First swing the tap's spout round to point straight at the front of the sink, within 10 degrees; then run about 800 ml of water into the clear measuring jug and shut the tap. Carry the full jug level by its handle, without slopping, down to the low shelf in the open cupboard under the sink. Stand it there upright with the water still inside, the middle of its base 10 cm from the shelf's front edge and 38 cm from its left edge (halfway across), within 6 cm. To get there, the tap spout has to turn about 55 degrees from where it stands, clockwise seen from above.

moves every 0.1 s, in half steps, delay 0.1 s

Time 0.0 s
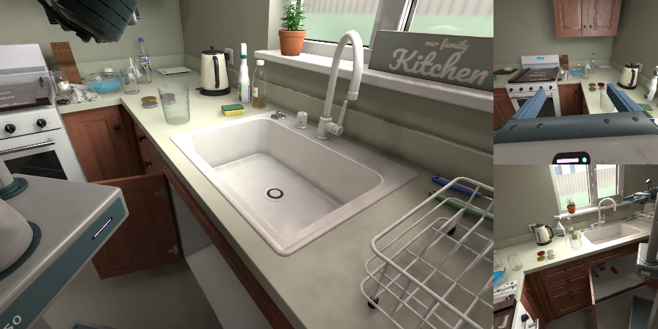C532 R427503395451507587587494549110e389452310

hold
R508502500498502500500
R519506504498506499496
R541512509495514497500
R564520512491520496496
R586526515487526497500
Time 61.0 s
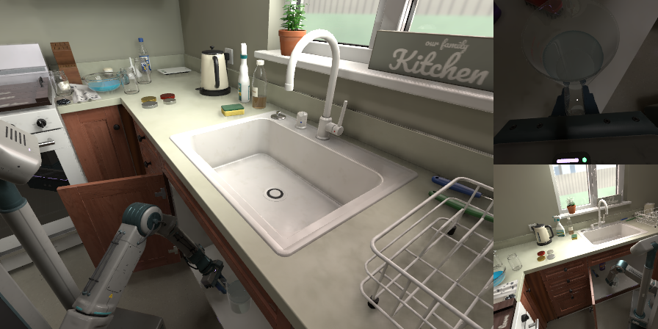C532 R480769418556580481468500405022e418644400

hold
R502500500500500500523
hold
hold
hold
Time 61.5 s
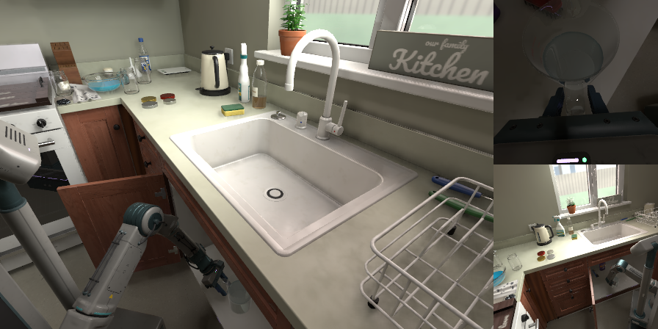C532 R481769418556581481468500405045e419644400

hold
hold
R492492502500500500503
R484484504500500500512
R471472509
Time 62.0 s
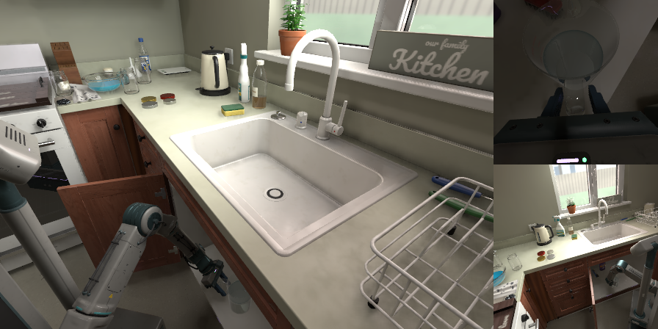C532 R480768418556580481468500405057e417643399

R460462513500500500511
R453452517
R449450518500500500509
R448452516
R456456512500500500503
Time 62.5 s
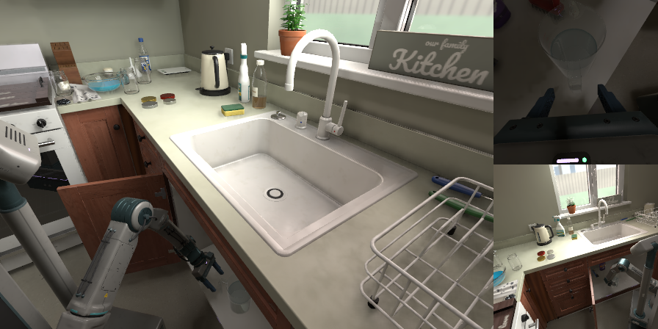C532 R468757422556580481469500405077e411633395

R465466510
R479478507
R490490502
hold
hold
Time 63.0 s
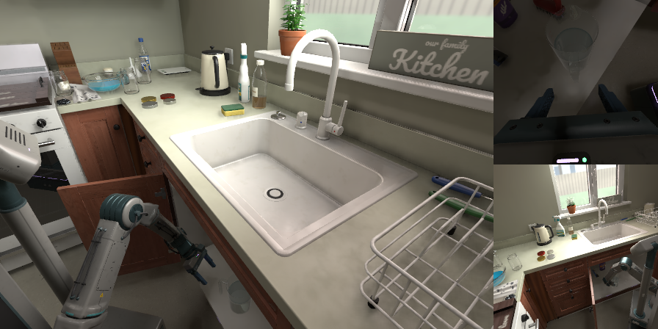C532 R462751424556580481469500405080e409629393

hold
hold
hold
hold
hold
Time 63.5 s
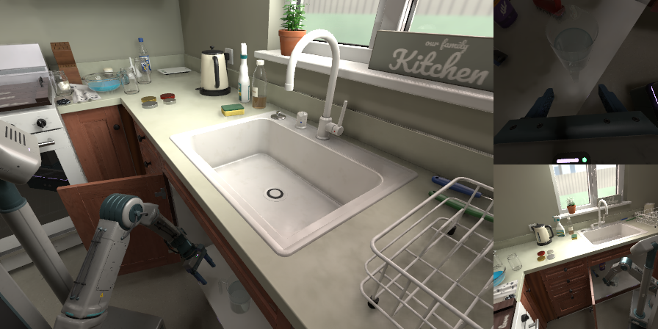C532 R462751424556580481468500405080e409629393

hold
hold
hold
hold
hold
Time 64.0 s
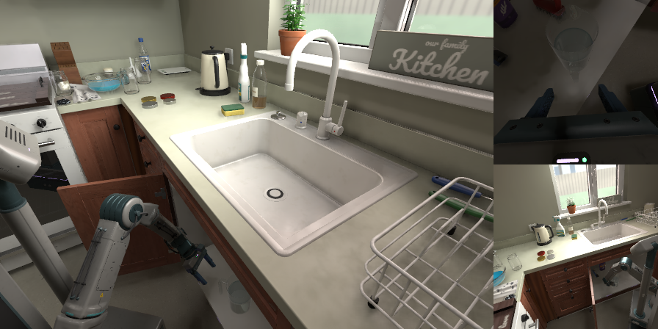C532 R462751424556580481468500405080e409629393

done
